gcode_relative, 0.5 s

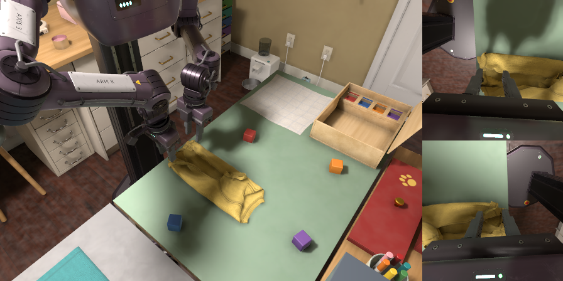R 270 -66 70, -1 10 -99, -99 -13 0, 36. L 254 48 70, 1 -10 -99, 99 14 0, 37. Base. Camera 832 -352 759, -54 44 -72, 64 77 -1

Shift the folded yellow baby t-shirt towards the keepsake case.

T1 G91 G1 X-0.4 Y5.4 Z-21.2 A1.2 B0.2 C0.3 S36.0
T2 G91 G1 X-2.1 Y0.3 Z-21.3 A-1.4 B-0.4 C-0.1 S36.9
